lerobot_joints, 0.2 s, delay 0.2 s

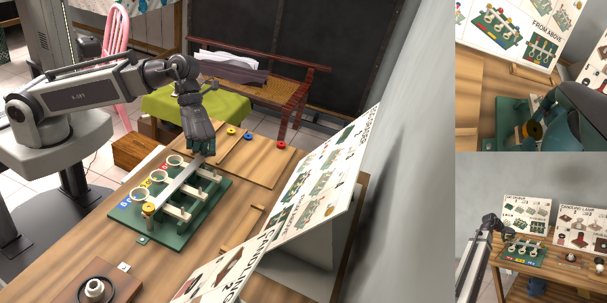R joints -19 113 38 -27 -87 43, 603 113 76, 0 -1 -100, 87 -49 0, 5, tips 16 29 104, 18 66 105, 7 33 70, -7 29 64, -17 31 56. Torso joints 414. Base. Camera 1022 -487 658, -39 69 -61, 83 55 9
{"j1.pos": -19.0, "j2.pos": 113.0, "j3.pos": 37.5, "j4.pos": -27.0, "j5.pos": -86.9, "j6.pos": 42.9, "grip.pos": 5, "thumb_x.pos": 16.1, "thumb_y.pos": 29.3, "thumb_z.pos": 104.0, "index_x.pos": 17.7, "index_y.pos": 65.7, "index_z.pos": 105.3, "middle_x.pos": 7.1, "middle_y.pos": 32.9, "middle_z.pos": 70.2, "ring_x.pos": -7.5, "ring_y.pos": 28.7, "ring_z.pos": 64.0, "little_x.pos": -16.6, "little_y.pos": 30.6, "little_z.pos": 56.2, "t1.pos": 413.8, "forward.pos": 0.0, "left.pos": 0.0, "turn_left.pos": 0.0}

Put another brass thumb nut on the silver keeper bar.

{"j1.pos": -19.2, "j2.pos": 112.9, "j3.pos": 39.3, "j4.pos": -27.7, "j5.pos": -87.4, "j6.pos": 43.9, "grip.pos": 10, "thumb_x.pos": 16.1, "thumb_y.pos": 26.7, "thumb_z.pos": 104.6, "index_x.pos": 17.6, "index_y.pos": 67.8, "index_z.pos": 105.9, "middle_x.pos": 7.1, "middle_y.pos": 32.5, "middle_z.pos": 70.9, "ring_x.pos": -7.7, "ring_y.pos": 29.0, "ring_z.pos": 62.7, "little_x.pos": -15.8, "little_y.pos": 30.7, "little_z.pos": 57.8, "t1.pos": 413.9, "forward.pos": 0.0, "left.pos": 0.0, "turn_left.pos": 0.0}
